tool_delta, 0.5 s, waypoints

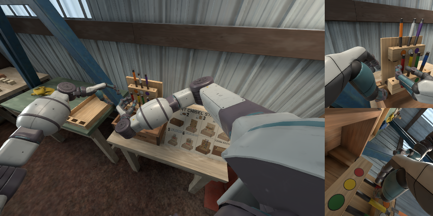R -212 491 578, 37 -2 93, -93 4 37, 18, tips 22 39 153, 30 77 155, 6 77 154. L -337 475 600, 63 77 5, -37 36 -86, 69, tips 21 -13 153, 30 -102 154, 6 -103 154. Base. Head -32 44. Camera 734, 0 69 72, 100 0 0

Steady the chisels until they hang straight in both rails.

R499501481500500500501t499500500i500500500m500500500 L500500500500500500501t500500500i500500500m500499500 B500500500
